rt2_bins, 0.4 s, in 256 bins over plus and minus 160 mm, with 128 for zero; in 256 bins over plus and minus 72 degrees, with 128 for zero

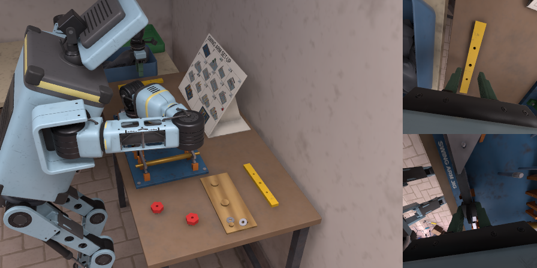R 285 -23 80, 0 0 -100, 100 1 0, 27. L 409 516 73, 0 0 -100, 4 -100 0, 38. Base. Camera 96 -1270 1036, 27 76 -60, 95 -32 2

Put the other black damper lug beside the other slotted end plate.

0 127 128 121 128 128 128 255 128 128 128 128 128 128 166 128 128 128
